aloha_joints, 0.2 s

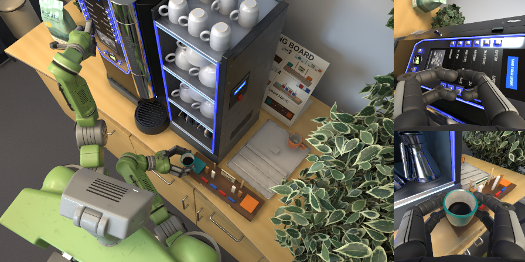R joints -62 10 30 62 47 149 -68, 456 45 99, 62 -70 -36, -74 -68 5, 46, tips 19 -29 146, 18 33 146, -18 33 146, -18 -32 146. L joints 33 35 57 83 134 140 -60, 565 473 537, 83 39 -41, 40 9 91, 0, tips 1 0 147, 18 -11 108, -18 -11 108, -18 11 108. Torso joints 703. Base. Camera -19 -275 1493, 39 23 -89, 47 -88 -2
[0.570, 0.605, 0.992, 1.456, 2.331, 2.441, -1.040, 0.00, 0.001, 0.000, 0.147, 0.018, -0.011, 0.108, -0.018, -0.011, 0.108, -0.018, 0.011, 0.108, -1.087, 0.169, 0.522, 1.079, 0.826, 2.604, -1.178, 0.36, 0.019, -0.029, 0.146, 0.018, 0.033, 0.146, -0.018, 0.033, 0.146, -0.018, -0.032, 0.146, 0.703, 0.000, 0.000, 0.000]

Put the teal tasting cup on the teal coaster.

[0.570, 0.605, 0.992, 1.456, 2.331, 2.442, -1.040, 0.00, 0.000, 0.001, 0.147, 0.018, -0.012, 0.109, -0.018, -0.012, 0.108, -0.018, 0.012, 0.108, -1.081, 0.167, 0.517, 1.084, 0.838, 2.591, -1.169, 0.25, 0.019, -0.012, 0.141, 0.018, 0.007, 0.139, -0.018, 0.004, 0.138, -0.018, -0.005, 0.138, 0.703, 0.000, 0.000, 0.000]
